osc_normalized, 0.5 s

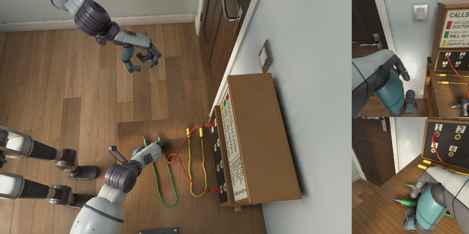R 541 82 0, -17 46 -87, 93 36 1, 15, tips 24 33 133, 26 82 135, 9 54 93. L 535 318 232, 18 -42 -89, -91 -41 1, 14, tips 24 -34 133, 26 -83 135, 9 -54 93. Base. Camera 649 -205 1078, 1 37 -93, 100 3 2

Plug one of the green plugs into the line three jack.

[-0.001, 0.000, -0.011, 0.000, 0.000, 0.000, 0.88, 0.001, 0.031, 0.000, 0.003, -0.038, 0.000, 0.000, 0.000, 0.000, 0.000, 0.000, 0.000, 0.000, 0.000, 0.000, 0.76, 0.000, 0.000, 0.000, 0.000, 0.000, 0.000, 0.000, 0.000, 0.000, 0.000, 0.000, 0.000]
